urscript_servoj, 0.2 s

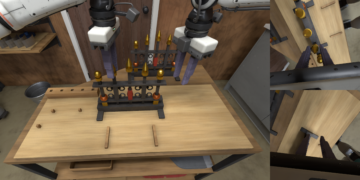R joints 123 32 -122 87 -62 80 113, 510 -200 220, 0 -1 -100, -93 -36 0, 39. L joints 102 14 -86 70 -82 100 -47, 528 60 246, 1 0 -100, -97 23 -1, 35. Torso joints 361. Base. Head -3 46. Camera 150 -4 531, 69 -4 -72, -5 -100 0
servoj([2.1414, 0.5589, -2.1327, 1.5153, -1.0851, 1.3970, 1.9741]) # right
rq_move(178) # right
servoj([1.7715, 0.2406, -1.4960, 1.2148, -1.4349, 1.7484, -0.8141]) # left
rq_move(186) # left
set_torso([0.361])
set_base([0.000, 0.000, 0.0000])
set_head([-0.0529, 0.8013])

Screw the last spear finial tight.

servoj([1.7813, 0.2353, -1.5123, 1.2094, -1.4228, 1.7420, -0.3267]) # left
set_base([0.000, 0.000, 0.0002])
set_head([-0.0501, 0.8008])
